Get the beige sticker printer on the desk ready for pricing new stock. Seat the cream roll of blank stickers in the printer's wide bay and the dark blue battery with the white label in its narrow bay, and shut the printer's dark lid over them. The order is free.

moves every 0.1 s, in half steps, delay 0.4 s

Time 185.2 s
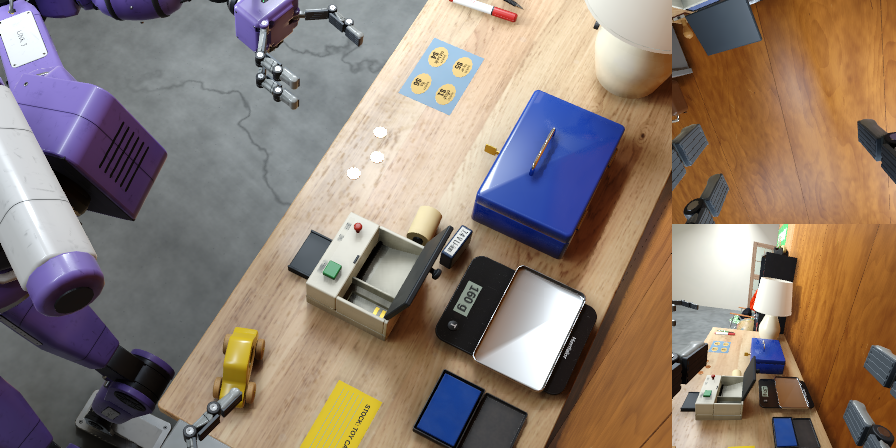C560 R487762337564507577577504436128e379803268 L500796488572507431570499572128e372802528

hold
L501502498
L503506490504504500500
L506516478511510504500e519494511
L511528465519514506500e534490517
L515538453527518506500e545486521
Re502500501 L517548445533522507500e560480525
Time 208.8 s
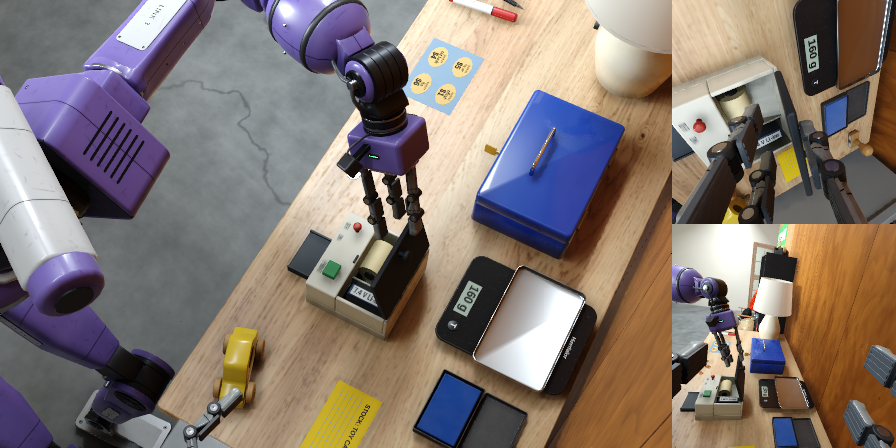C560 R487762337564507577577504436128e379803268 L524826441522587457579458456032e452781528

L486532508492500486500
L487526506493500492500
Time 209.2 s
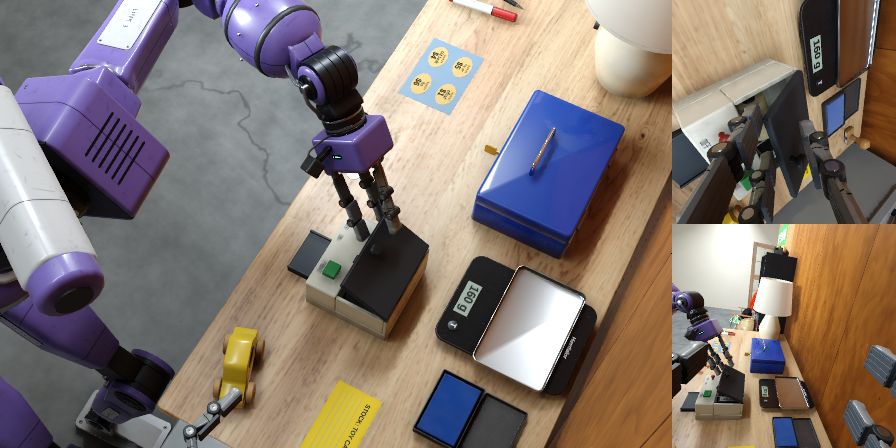C560 R487762337564507577577504436128e379803268 L518834444535578449571442460032e436793535

L482502511
L482496511
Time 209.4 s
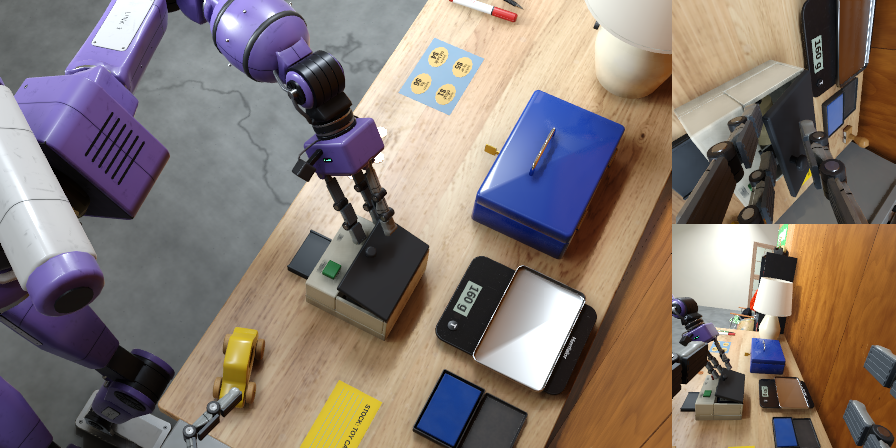C560 R487762337564507577577504436128e379803268 L517838445539575447568438462032e431797535

L483496509
hold
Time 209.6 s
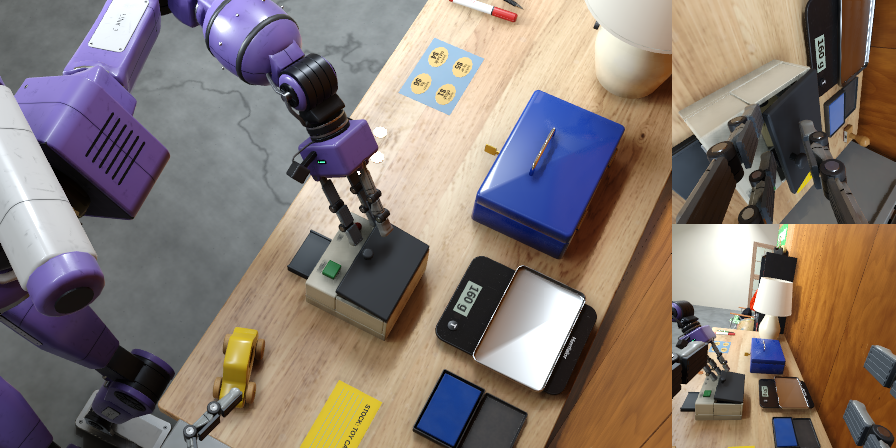C560 R487762337564507577577504436128e379803268 L515839446540574447568437462032e428798536

L497500501
hold
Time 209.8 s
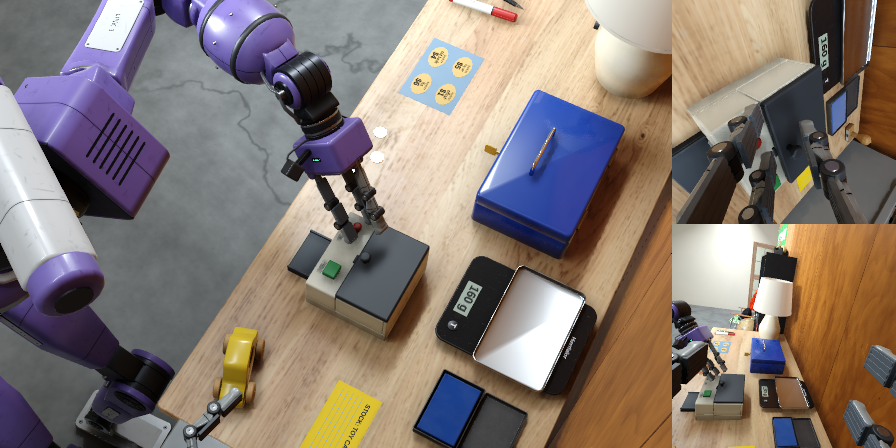C560 R487762337564507577577504436128e379803268 L513838447540575447568437462032e425799536

hold
L494478506
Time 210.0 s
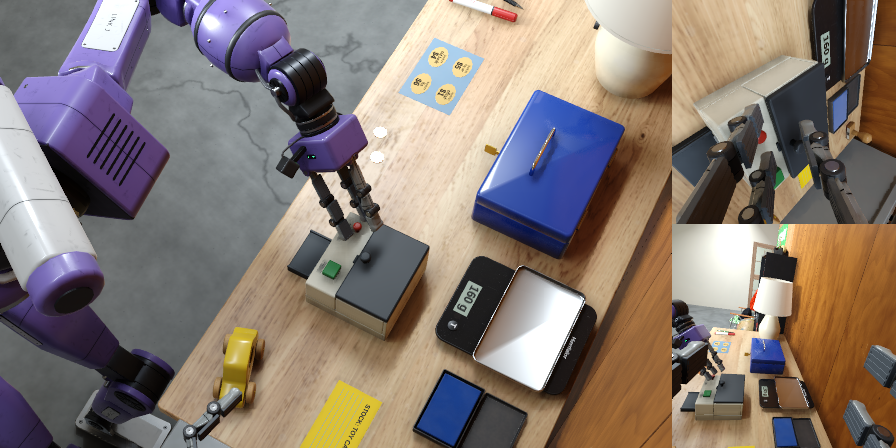C560 R487762337564507577577504436128e379803268 L512838448540575447568437462032e424799536

L490458513
L490448526506500501500
L495446541512498502500
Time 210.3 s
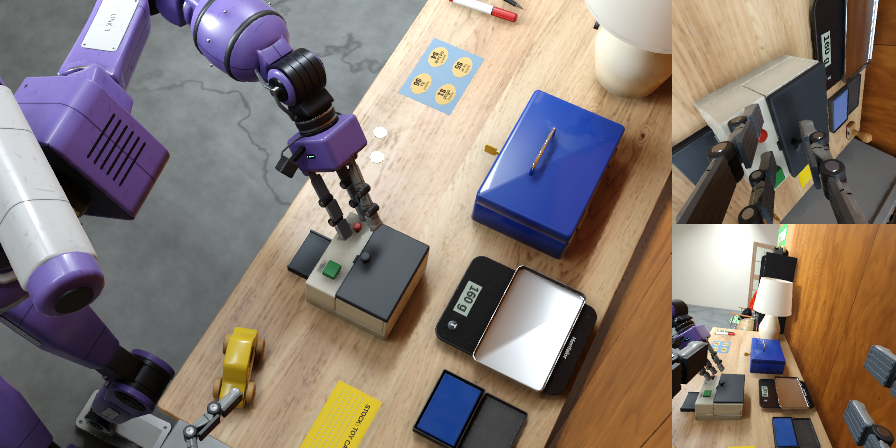C560 R487762337564507577577504436128e379803268 L512838448540575447568437462032e424799536

L503448559517498503500e495464504
L508452571521498503540
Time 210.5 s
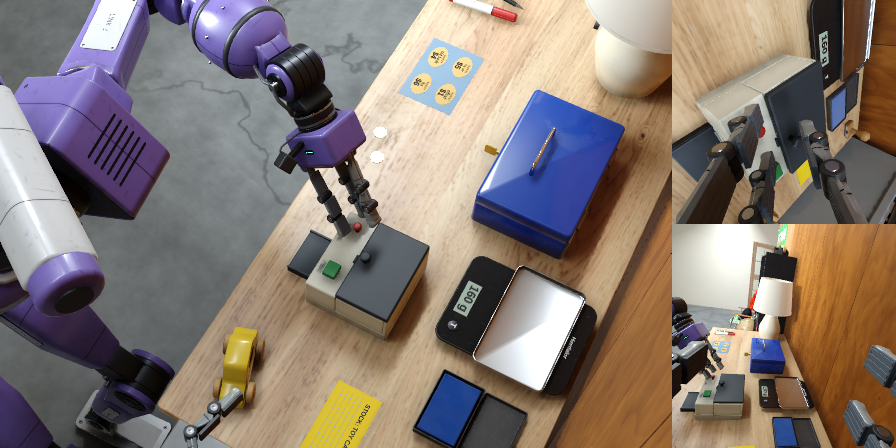C560 R487762337564507577577504436128e379803268 L511833449540575447568437462032e422798537

L509454577523496504540
L511454578525494505540
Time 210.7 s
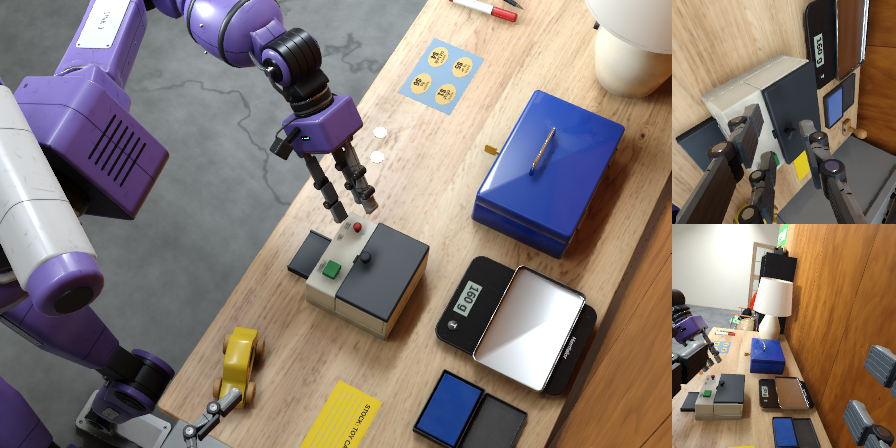C560 R487762337564507577577504436128e379803268 L510827454540577450568439460032e421796537

L511458573523496504540
L509462565520496505540
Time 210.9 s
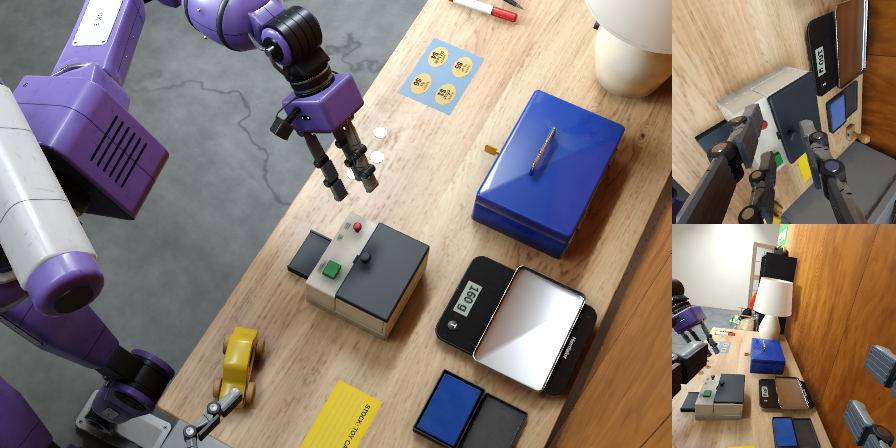C560 R487762337564507577577504436128e379803268 L511822462539581457569443456032e421792537

L506472550516496504540
L506480533511498501536
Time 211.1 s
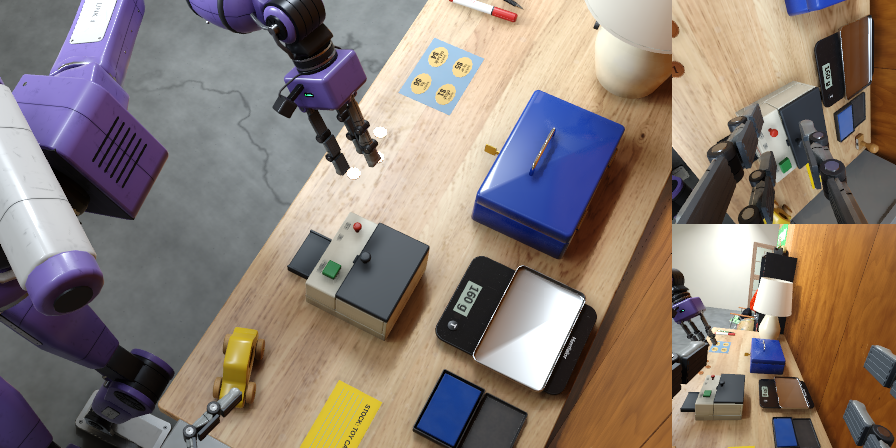C560 R487762337564507577577504436128e379803268 L511817470538586465571449452034e421788538

L503490518
hold
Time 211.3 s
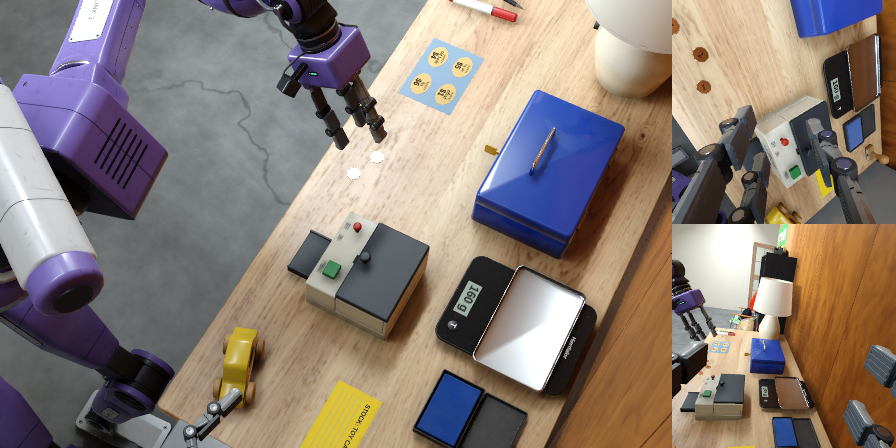C560 R487762337564507577577504436128e379803268 L512812478537589472573453449064e422785538

hold
hold
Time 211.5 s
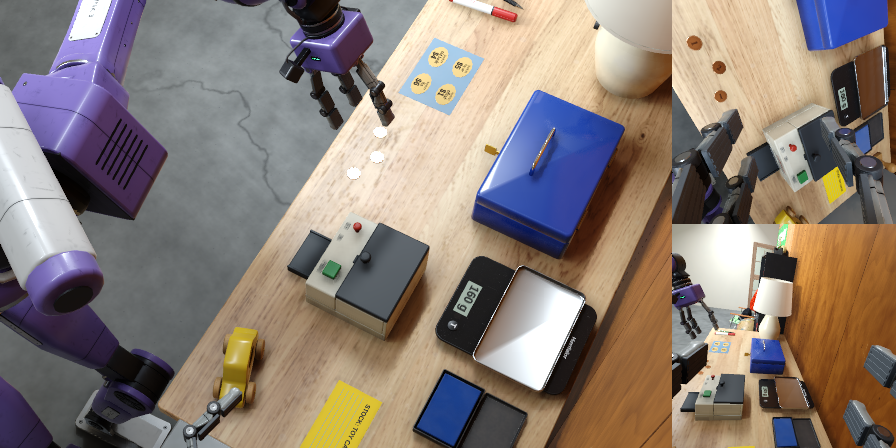C560 R487762337564507577577504436128e379803268 L513810482537590476573456448077e422783538

hold
hold
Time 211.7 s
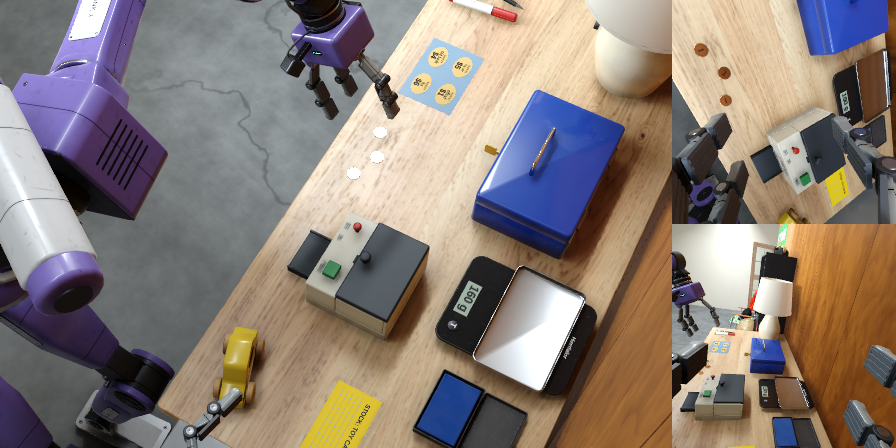C560 R487762337564507577577504436128e379803268 L513810482537590477573456448100e422783538

hold
hold
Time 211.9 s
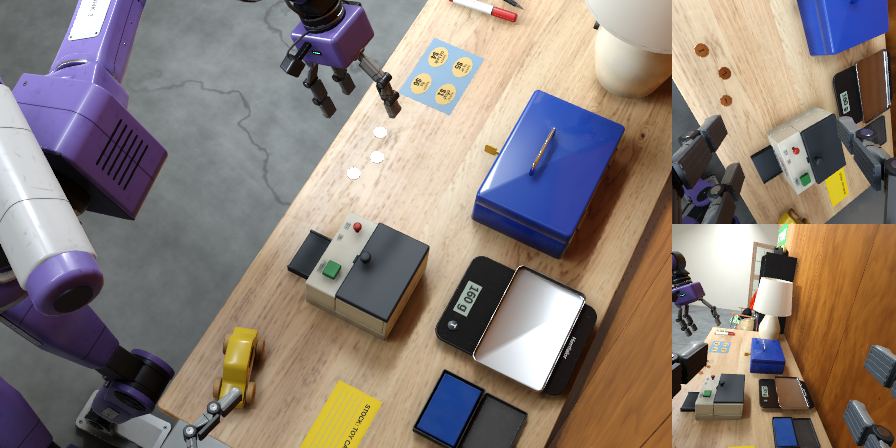C560 R487762337564507577577504436128e379803268 L513810482537590477573456448100e422783538

hold
hold
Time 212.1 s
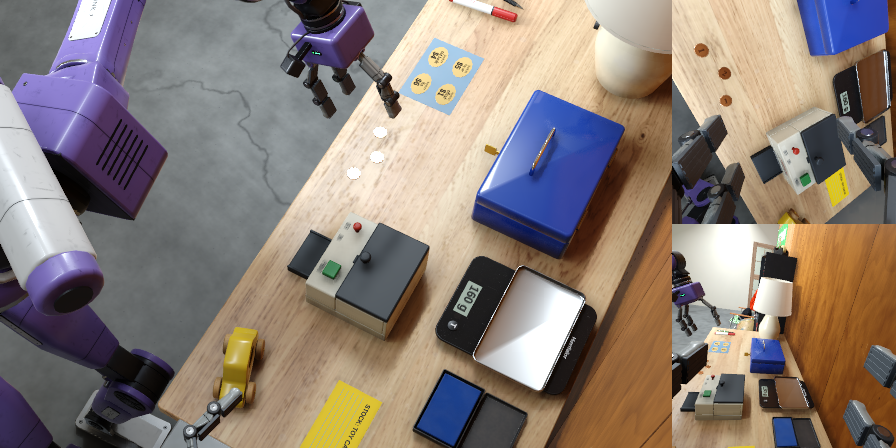C560 R487762337564507577577504436128e379803268 L513810482537590477573456448100e422783538

hold
hold
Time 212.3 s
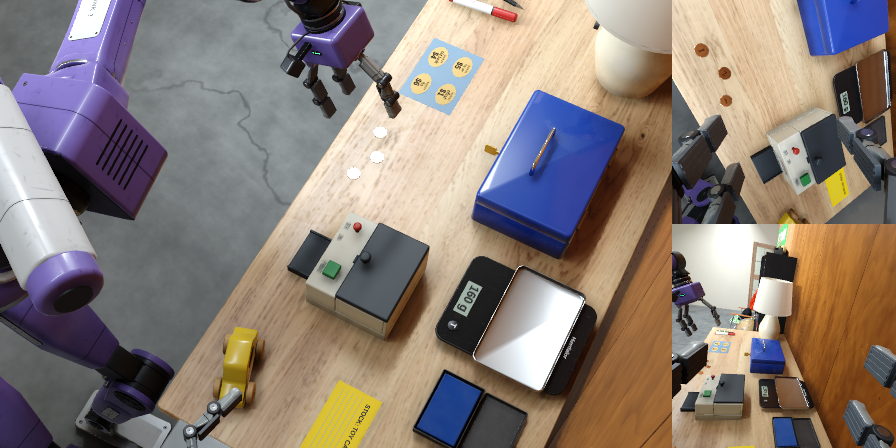C560 R487762337564507577577504436128e379803268 L513810482537590477573456448100e422783538

hold
hold
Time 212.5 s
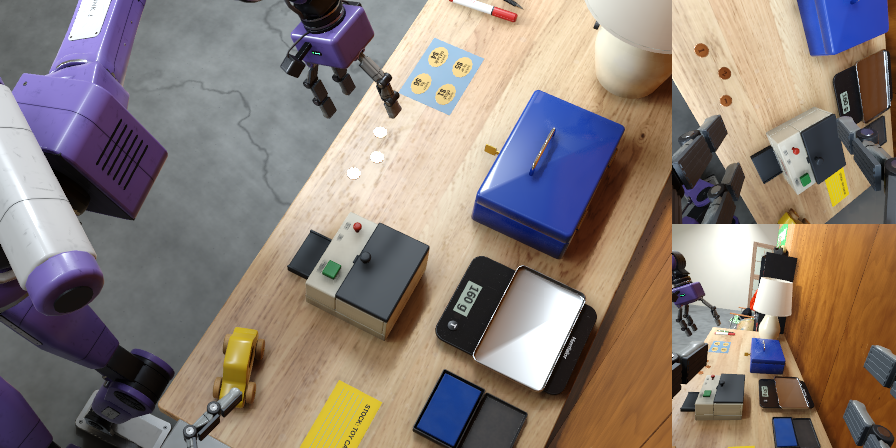C560 R487762337564507577577504436128e379803268 L513810482537590477573456448100e422783538

done
